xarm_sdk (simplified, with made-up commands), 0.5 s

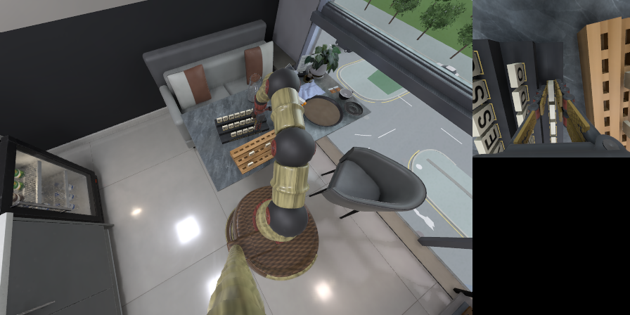R 673 -198 53, 0 0 -100, -100 -3 0, 19. Base. Camera 39 169 1017, 41 -14 -90, -31 -95 0
arm.set_servo_cartesian([673.2, -197.8, 53.4, 179.9, -0.2, -88.3])
arm.set_gripper_position(123)
base.move(0.0, 0.0, 0.0)

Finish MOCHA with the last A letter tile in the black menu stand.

arm.set_servo_cartesian([669.8, -196.3, 107.9, 179.9, -0.2, -88.3])
arm.set_gripper_position(380)
